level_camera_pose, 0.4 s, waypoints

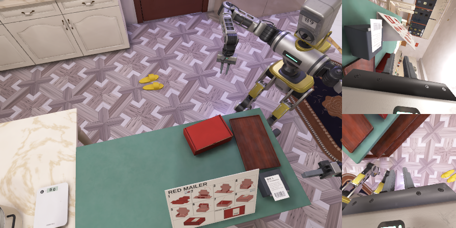R 296 982 886, -3 97 -25, -95 4 30, 22. L 593 991 255, -98 17 -13, -17 -98 -2, 24. Base. Camera 1960, -3 86 51, 100 3 0
R574745472497597475405504530022 L648748314402517487483402498024 B500500500

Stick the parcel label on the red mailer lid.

R574746471497597476405504530022 L646769300404517478483401496024
